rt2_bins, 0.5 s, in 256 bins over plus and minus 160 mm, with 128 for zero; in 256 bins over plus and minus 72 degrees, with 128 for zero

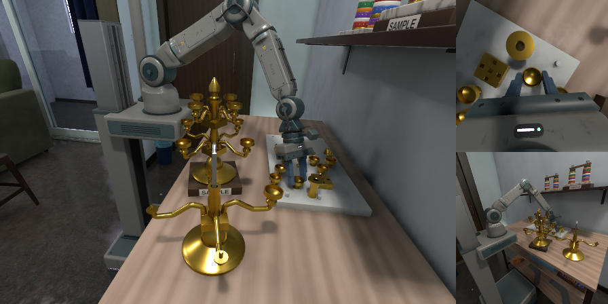R 603 -274 52, 21 -30 -93, -83 -56 0, 41. Base. Camera 439 -885 439, -9 89 -45, 99 12 3

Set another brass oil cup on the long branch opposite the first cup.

0 118 121 165 128 128 128 252 128 128 128
